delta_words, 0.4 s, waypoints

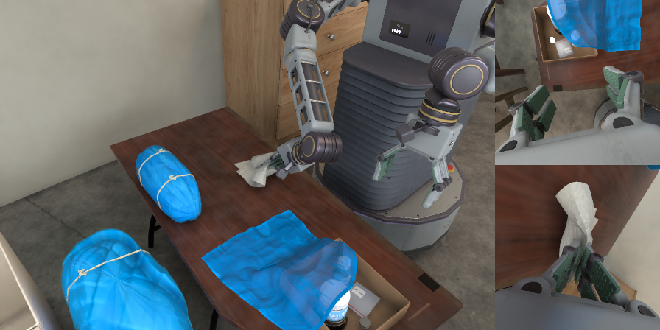R 78 660 822, -41 67 62, -46 -74 50, 3. L 313 488 527, -15 98 -14, -69 0 73, 92. Camera 724, 0 63 77, 100 0 0

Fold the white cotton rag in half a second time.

R left 41 up 62 away 28 tipnear 3 tipright 13 close 3 L right 0
